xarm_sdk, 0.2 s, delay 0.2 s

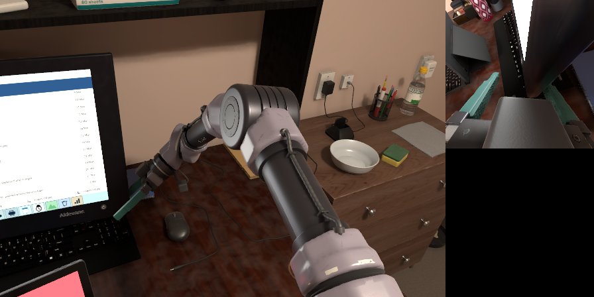R 807 -539 123, 54 53 -66, 43 -84 -32, 80. Camera 368 119 863, 21 -79 -57, -95 -31 7
arm.set_servo_cartesian([806.8, -539.1, 123.4, -153.9, -42.9, 8.6])
arm.set_gripper_position(850)

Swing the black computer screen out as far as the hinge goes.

arm.set_servo_cartesian([798.1, -560.9, 134.1, -157.9, -44.1, 10.7])
